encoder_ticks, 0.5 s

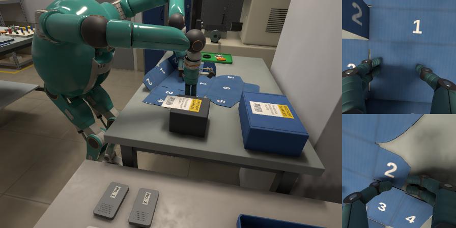R joints 114 50 -86 59 -70 82 -79, 638 -167 853, -6 16 -99, 36 -92 -17, 26, tips 0 -22 130, 12 22 131, -12 21 130. L joints 134 43 -105 93 -84 66 -14, 567 37 871, 26 3 -97, -1 -100 -3, 75, tips 0 45 145, 12 -46 146, -12 -48 146. Torso joints 382. Base. Camera 822 -882 1246, -28 79 -54, 93 35 3
3348,2619,1073,2723,1249,2981,1150,26,0,-22,130,12,22,131,-12,21,130,3573,2542,855,3109,1087,2795,1886,75,0,45,145,12,-46,146,-12,-48,146,382,0,0,2048

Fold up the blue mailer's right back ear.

3346,2743,1061,2953,1181,2772,1282,24,0,-22,130,12,19,130,-12,20,131,3562,2533,845,3103,1082,2790,1889,79,0,51,146,12,-46,147,-12,-44,147,379,0,0,2048
